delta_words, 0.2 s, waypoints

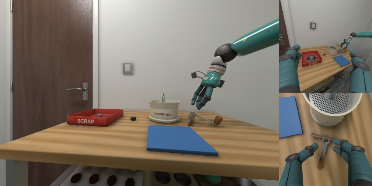R 270 53 430, -34 91 22, 29 -11 95, 38, tips 0 -28 145, 12 27 147, -12 27 146. L -308 -176 145, 59 7 81, 81 -8 -58, 126, tips 0 75 145, 12 -74 147, -12 -74 147. Base. Head -25 0. Camera 142, 0 0 100, 100 0 0

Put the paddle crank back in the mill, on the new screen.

R down 2 tipaway 0t500500500i500500500m500500500 L right 0 B500500500 E500500
